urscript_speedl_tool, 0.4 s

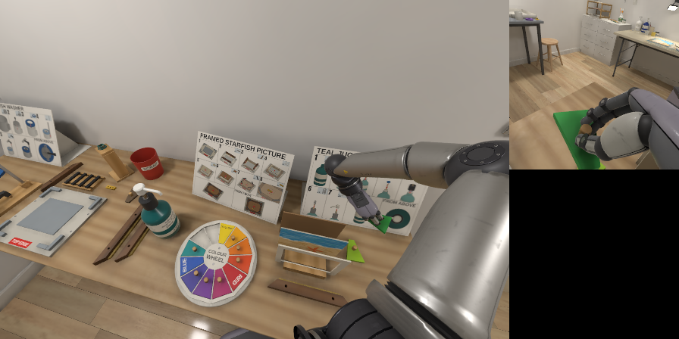R 369 493 292, 62 78 7, 11 0 -99, 8, tips 13 30 105, 20 51 105, 6 50 106, -8 32 49. Base. Camera 696, 0 71 70, 100 0 0

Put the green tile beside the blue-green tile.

speedl(in_tool([-0.109, -0.068, -0.220, 0.51, 0.11, -0.60]), a=5)
rq_move(255)
set_thumb([0.000, 0.000, 0.000])
set_index([0.000, 0.000, 0.000])
set_middle([0.000, 0.000, 0.000])
set_ring([0.000, 0.000, 0.000])
set_base([0.000, 0.000, 0.000])
